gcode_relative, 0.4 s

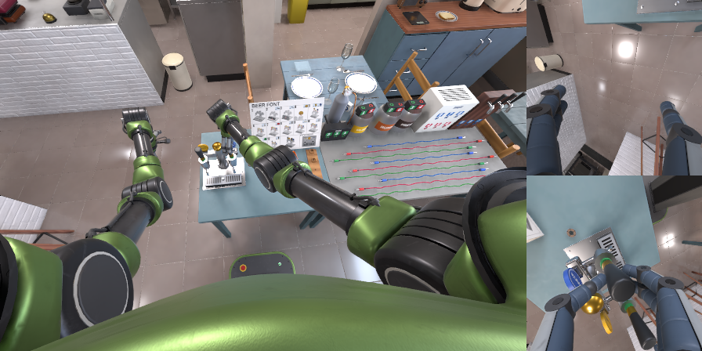R 649 100 1045, -26 9 -96, -92 30 27, 21, tips 0 -18 145, 12 19 146, -12 21 146. L 689 443 1044, 45 16 -88, -89 4 -45, 126, tips 0 75 145, 12 -74 147, -12 -74 147. Base. Head -6 63. Camera 99 -4 1816, 45 -5 -89, -10 -99 0

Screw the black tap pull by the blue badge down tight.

T1 G91 G1 X-1.7 Y-0.9 Z-0.1 A0.3 B0.2 C-50.1 S6.5
T1 M100 (thumb) 0.0 0.4 0.1
T1 M100 (index) 0.0 -0.2 -0.5
T1 M100 (middle) 0.0 -1.4 0.2
